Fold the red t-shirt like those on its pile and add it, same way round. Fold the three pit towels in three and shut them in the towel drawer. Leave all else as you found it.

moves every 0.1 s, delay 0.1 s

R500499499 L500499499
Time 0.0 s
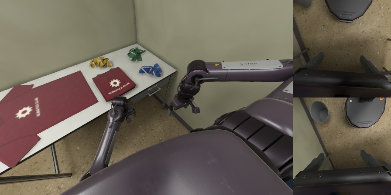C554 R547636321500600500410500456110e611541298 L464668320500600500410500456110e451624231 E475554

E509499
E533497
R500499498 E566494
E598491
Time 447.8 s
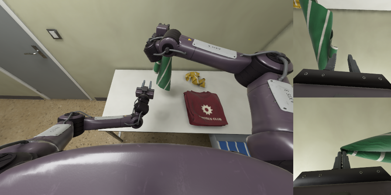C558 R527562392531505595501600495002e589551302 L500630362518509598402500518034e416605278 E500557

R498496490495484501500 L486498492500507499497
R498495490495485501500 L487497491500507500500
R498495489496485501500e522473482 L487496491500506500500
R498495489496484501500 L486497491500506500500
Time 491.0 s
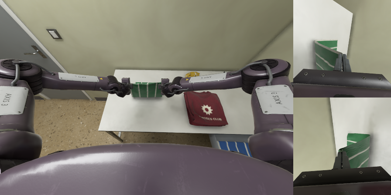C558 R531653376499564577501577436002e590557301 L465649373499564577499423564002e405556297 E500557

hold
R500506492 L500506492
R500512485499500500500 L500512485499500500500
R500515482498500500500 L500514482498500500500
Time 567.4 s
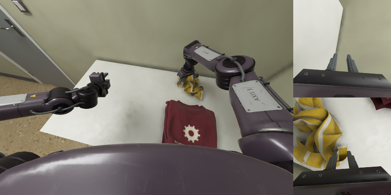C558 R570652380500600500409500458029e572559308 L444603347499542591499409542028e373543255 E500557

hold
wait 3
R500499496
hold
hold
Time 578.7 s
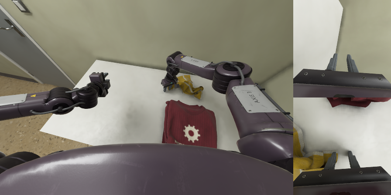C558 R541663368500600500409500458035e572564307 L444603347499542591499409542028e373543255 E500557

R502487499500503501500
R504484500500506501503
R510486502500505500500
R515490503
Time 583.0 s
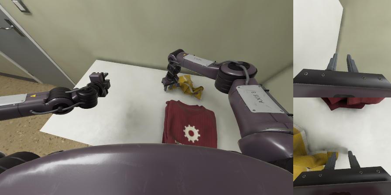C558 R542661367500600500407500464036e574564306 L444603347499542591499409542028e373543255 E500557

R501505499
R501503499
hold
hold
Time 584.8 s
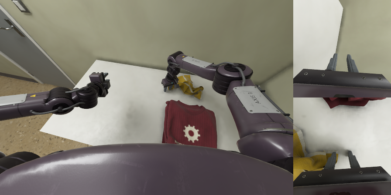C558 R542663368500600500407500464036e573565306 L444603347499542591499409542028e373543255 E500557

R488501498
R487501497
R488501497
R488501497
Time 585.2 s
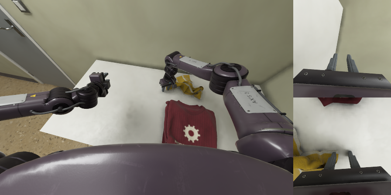C558 R537663368500600500407500464036e569566307 L444603347499542591499409542028e373543255 E500557

R487501497
R487501496
R487501496
R487501496
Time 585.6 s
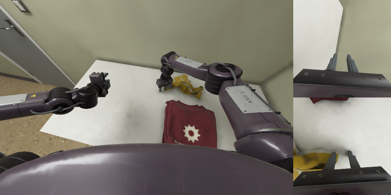C558 R531663367500600500407500464036e565566308 L444603347499542591499409542028e373543255 E500557

R487502497
R488502497
R487501496
R487501496
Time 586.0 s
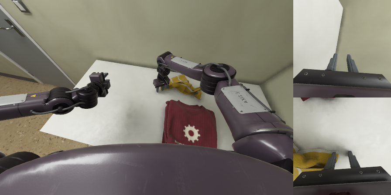C558 R525663367500600500407500464036e561567308 L444603347499542591499409542028e373542255 E500557

R490501497
hold
hold
hold
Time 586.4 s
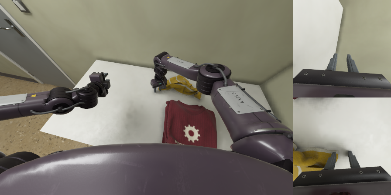C558 R522663366500600500407500464036e559567308 L444603347499542591499409542028e374542255 E500557

hold
hold
R501498498
R501493498500501501500
R502489500500504501500
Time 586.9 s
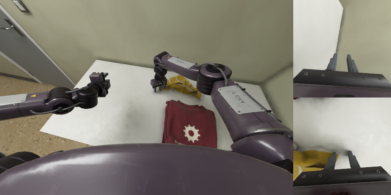C558 R522662366500600500407500464036e560566308 L444603347499542591499409542028e374542255 E500557

R505488501500507500500
R511490500499510500500
R517493500499511500500
R521497501500510500500
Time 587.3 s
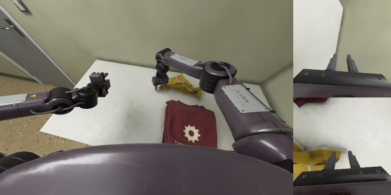C558 R526658367500600499403500477036e563565308 L444603347499542591499409542028e374542255 E500557

R520501501500508500500
R513504500500505501500
R506506499
R502507498
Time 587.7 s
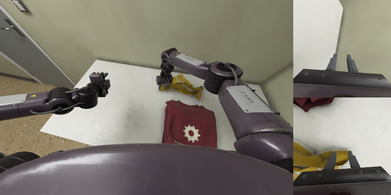C558 R531659368499600499401499485036e566566308 L444603347499542591499409542028e373542255 E500557

R501506498
R501504498
R501503498
hold
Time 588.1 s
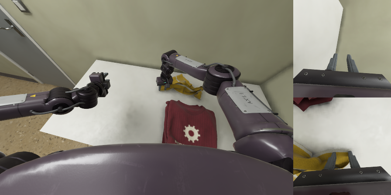C558 R532662368499600499401499485036e566567307 L444603347499542591499409542028e373543255 E500557

R501500499500500500497
R501499499500500500496
R501499498500500500508
hold
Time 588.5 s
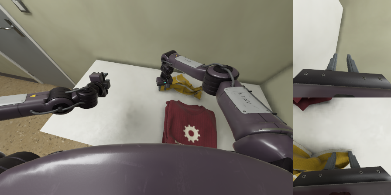C558 R532662368499600499401499485036e565567307 L444603347499542591499409542028e373543255 E500557

hold
hold
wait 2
R501500498
R501501498
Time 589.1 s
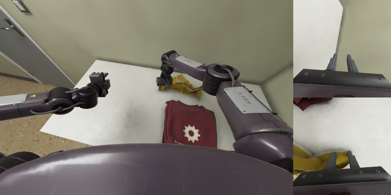C558 R532662368499600499401499485034e565567307 L444603347499542591499409542028e373543255 E500557

hold
R501500498
R501501498
hold
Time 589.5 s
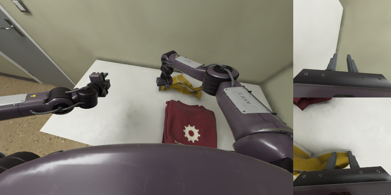C558 R532663368499600499401499485034e565568307 L444603347499542591499409542028e373543255 E500557

R501501498500500500490
R501501498500500500490
R501502498500500500490
hold
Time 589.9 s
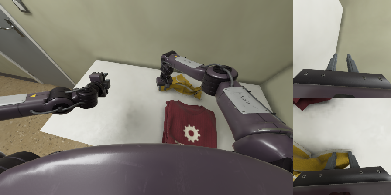C558 R532663368500600499401499485024e564568307 L444603347499542591499409542028e373542255 E500557

hold
hold
R501501497500500500490
R501501497500500500490
R501502498500500500503
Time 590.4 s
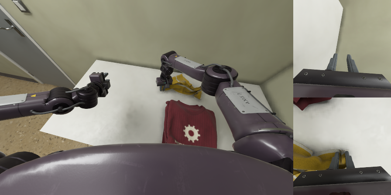C558 R532663368500600500401500485014e565568307 L444603347499542591499409542028e373542255 E500557

hold
R501501498500500501497
hold
R501502498500500500500
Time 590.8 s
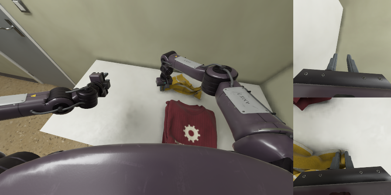C558 R532663368499600500401499485016e565568307 L444603347499542591499409542028e373542255 E500557

hold
hold
hold
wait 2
R502502498500500500494
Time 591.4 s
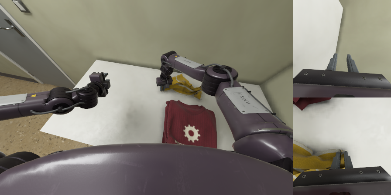C558 R532663368500600500401499485011e565568308 L444603347499542591499409542028e373542255 E500557

R502502498500500500494
hold
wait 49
R501501498 L501498499
R501497498e496497500 L501494499e501494502
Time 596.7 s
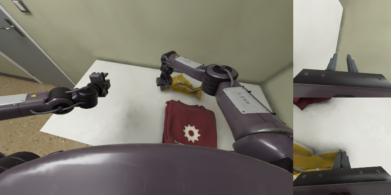C558 R532663369500600500401499485003e565568308 L444603347499542591499409542028e373542255 E500557

R501490498e496491500 L501489499e501488502
R501483498e496485500 L501483498e501484502
R501478497e497481500 L501478497e500481501
R501474497e498478500 L500474498e500479500
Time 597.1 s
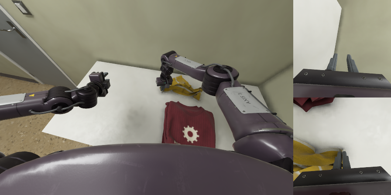C558 R532662368500600500401499485003e565568307 L444602346499542591499409542028e373543254 E500557

R502475498e496478501 L500476499e501478502
R502478499e494480500 L501479499e501477504
R501478499e495480500 L501479499e501476504
R500478498e495479500 L500478499e501476503
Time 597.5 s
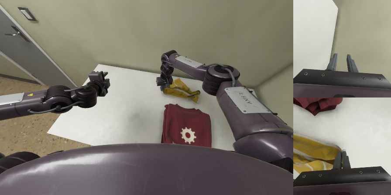C558 R532662368500600499401500485003e566567307 L444602347499542591499409542028e373543254 E500557

R501478498e495479500 L500478498e501476503
R501477498e495479501 L501477498e501476503
R501479498e495480501 L501478499e501478504
R501481498e495482500 L501481499e501480504
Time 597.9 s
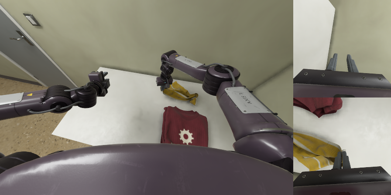C558 R532662368500600500401500485003e566567307 L444601347499542591499409542028e373543254 E500557

R501479498e495481500 L500480499e501479503
R501478498e495480500 L500479498e501477503
R501478498e495480500 L501478498e501477504
R501479498e495480500 L501478498e502477504
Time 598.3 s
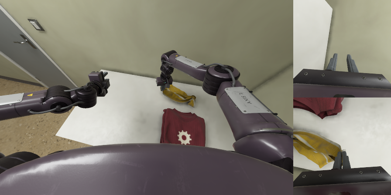C558 R532662368500600500401500485003e566568307 L444602346499542591499409542028e373543254 E500557

R501480498e495481501 L501480498e501479504
R501481498e495483500 L501482499e501481504
R501481498e495483500 L500482499e501480504
R502483498e494483500 L500483498e502479505
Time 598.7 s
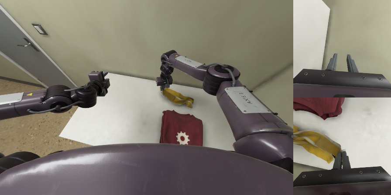C558 R532662368500600500401499485003e566568307 L444602347499542591499409542028e373544254 E500557

R502487498e492485500 L501487498e502479507
R501492498e492492500 L501494498e502487507
hold
hold
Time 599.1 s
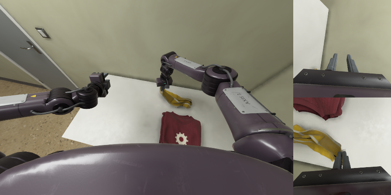C558 R532664368500600499401499485003e565568307 L444604347499542591499409542028e373543255 E500557

hold
L501498498
hold
hold
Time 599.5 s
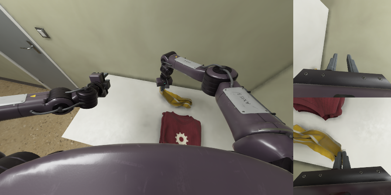C558 R532663368500600500401500485003e565568307 L444603346499542591499409542028e373543255 E500557

hold
hold
R502490498503495498500 L501501499499501498500
R503482498505490496500 L502502499498502495500
R503478499506488495500 L502502498497502494500e497508492
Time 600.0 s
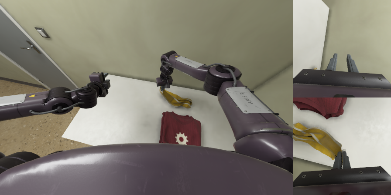C558 R532660368503600504403503478003e569566307 L444604347502544590496410544028e373544253 E500557

R502478499507488494500 L501502498497502495500
R502478500507489494500 L501503499497503495500
R502479500506489495500 L502503500498503494500
R503479501506488495500 L502502500498502494500e498507495
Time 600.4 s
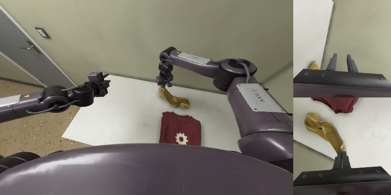C558 R533650369510598515409515462003e574560307 L445605347510547588490413548028e372547249 E500557

R503479501506488495500 L502502499497502495500
R502478501506488494500 L502502499497503495500
R502478500506488494500 L502501500498503494500
R502479500506489495500 L501502499497502494500
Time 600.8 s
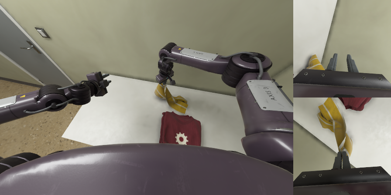C558 R533642370514596525418525449003e577556307 L445606347516549586486415551028e371549246 E500557

R502478500507489495500e506484499 L501502499497502494500
R502478500507488494500 L502501500498503495500
R501478500506488495500 L503502499498503495500
R501478501506489495500 L503502499497502494500
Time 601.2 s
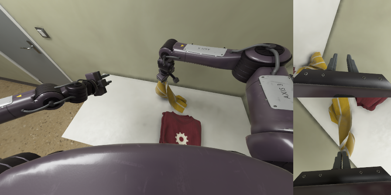C558 R533631370516591538432538437003e582547305 L446607348524551583480419555028e370550243 E500557

R502478501507489495500 L502502500497502494500
R501478502508489494500 L502501499497502495500
R500477503509490494500 L503501498498502495500
R499476503510491495500 L503502499498503495500
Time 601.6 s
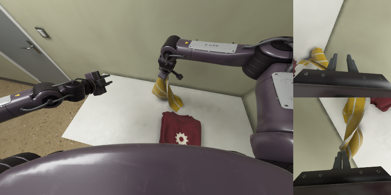C558 R533622372516584552447551433003e585542304 L446608348531552580475424559028e370551242 E500557

R499476503510491495500 L503503499497503495500
R499476503510491495500 L504501498498502495500
R499475503510491495500 L504501498498502495500
R500475502510491495500e508488494 L504502499498502495500
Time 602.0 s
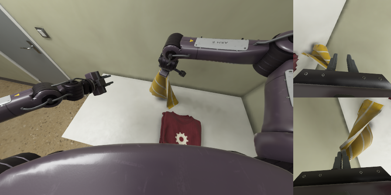C558 R532611374514574566461565435003e589538301 L447610348538552576471428563028e370551242 E500557

R499475502510491495500e508488494 L504501499498502495500e501500504
R499476503510491495500e508490494 L504502498497502495500e500503503
R499476503510491495500 L503503498497502495500
R498475503510491495500 L504501499498503495500
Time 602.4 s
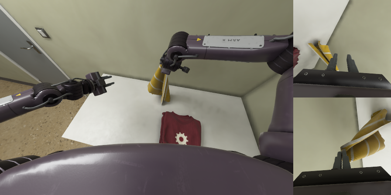C558 R531601376509562578475577442003e593533298 L448612348545552573467433567028e370552242 E500557

R499476502510491495500 L504501499498503495500
R499475502510491495500 L503502498497502495500
R499475502510491495500 L504501498497502495500
R498474502510491495500e511491489 L504501499498502496500
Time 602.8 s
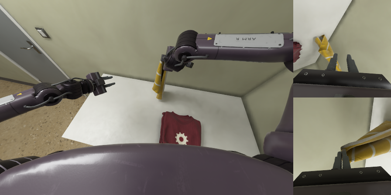C558 R530590377502549587489587451003e598531294 L450612348552550569465439571028e370552243 E500557

R498475501510491495500e512492488 L503501499498502496500
R498475501511490495500e513492487 L503501498498502495500
R498477501510491496500 L503501498498502495500
R499485500506495498500
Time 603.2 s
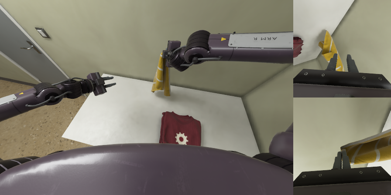C558 R529580379493535593502594465003e604527288 L451613348557549566463444574028e370552244 E500557

R500495499502498499500
hold
hold
L501499499
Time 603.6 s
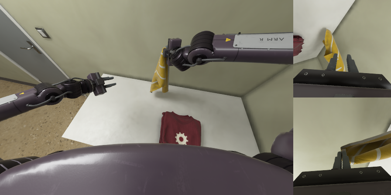C558 R528579379491534594503594466003e604526288 L451614348557549566463444574028e370552244 E500557

hold
L502499499
L503499499
L502499499500500499500
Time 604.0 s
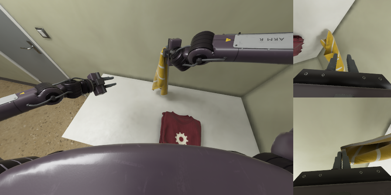C558 R528579379491534594503594466003e604527288 L451614348557549566463444574028e370552244 E500557

hold
L500499499500500500500
hold
hold
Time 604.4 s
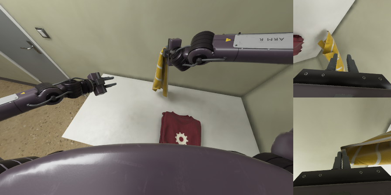C558 R528579379491534594503594466003e604527288 L451614348558548566463444574028e370552244 E500557

hold
hold
hold
hold
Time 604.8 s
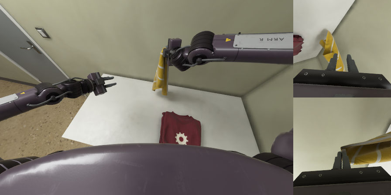C558 R528579379491534594503594466003e604527288 L451614348558548566463444574028e370552244 E500557

hold
hold
hold
hold
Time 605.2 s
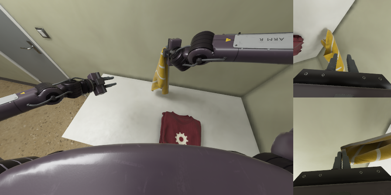C558 R528579379491534594503594466003e604527288 L451614348558548566463444574028e370552244 E500557

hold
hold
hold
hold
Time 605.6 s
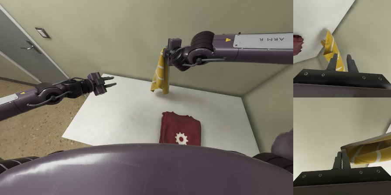C558 R528579379491534594503594466003e604527288 L451614348558548566463444574028e370552244 E500557

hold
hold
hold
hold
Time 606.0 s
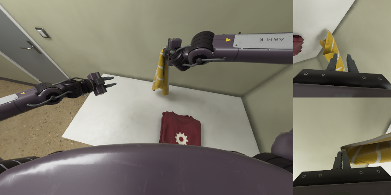C558 R528579379491534594503594466003e604527288 L451614348558548566463444574028e370552244 E500557

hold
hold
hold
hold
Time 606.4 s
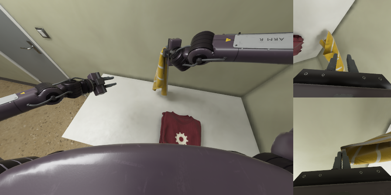C558 R528579379491534594503594466003e604527288 L451614348558548566463444574028e370552244 E500557

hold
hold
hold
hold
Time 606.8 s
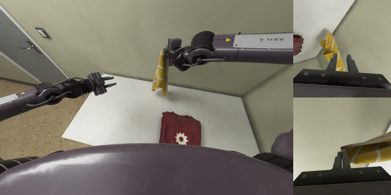C558 R528579379491534594503594466003e604527288 L451614348558548566463444574028e370552244 E500557

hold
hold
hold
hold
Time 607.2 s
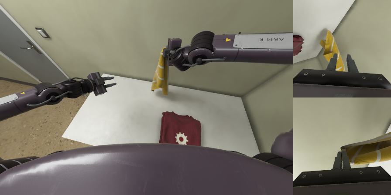C558 R528579379491534594503594466003e604527288 L451614348558548566463444574028e370552244 E500557

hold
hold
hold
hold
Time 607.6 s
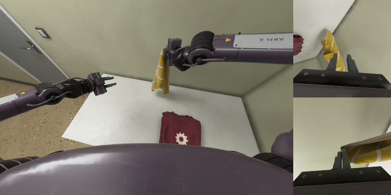C558 R528579379491534594503594466003e604527288 L451614348558548566463444574028e370552244 E500557

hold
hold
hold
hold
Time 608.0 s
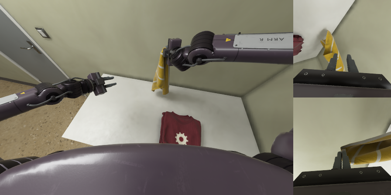C558 R528579379491534594503594466003e604527288 L451614348558548566463444574028e370552244 E500557

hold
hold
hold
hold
